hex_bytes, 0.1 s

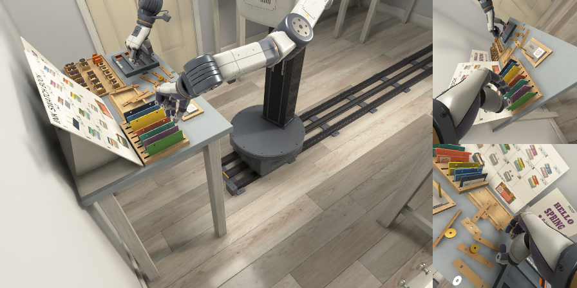R -325 582 1016, 0 100 -1, -65 -1 -76, 18, tips 17 23 106, 18 68 108, 6 43 74, -10 41 66, -21 39 60. L -157 529 626, -31 95 -9, 54 10 -84, 13, tips 15 -33 125, 23 -61 126, 7 -61 126, -10 -40 66, -21 -39 60. Base. Camera 1467, -5 72 69, 100 6 0

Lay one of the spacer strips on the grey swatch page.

7C17F68B0800800800D8D800800800800800800800800800800800800800800800800800800800800800DD0800800800800800800800800800800800800800800800800800800
